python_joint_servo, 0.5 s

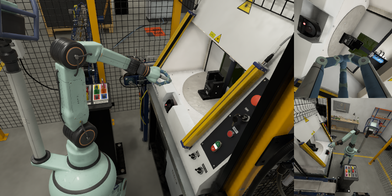R joints 31 -5 123 -86 27 110, 370 -366 284, 35 -79 -51, 20 -47 86, 0, tips 0 -5 143, 5 4 143, -5 4 143. Torso joints 235. Base. Camera -564 -414 929, 75 14 -64, 20 -98 2
arm.servo_j([0.541, -0.094, 2.149, -1.495, 0.472, 1.914])
arm.gripper.move(0.000)
arm.move_thumb(0.000, -0.005, 0.143)
arm.move_index(0.005, 0.004, 0.143)
arm.move_middle(-0.005, 0.004, 0.143)
torso.move(0.235)
base.move(0.000, 0.000, 0.000)

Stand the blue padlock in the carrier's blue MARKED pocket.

arm.move_thumb(0.000, -0.008, 0.144)
arm.move_index(0.008, 0.004, 0.144)
arm.move_middle(-0.006, 0.004, 0.144)
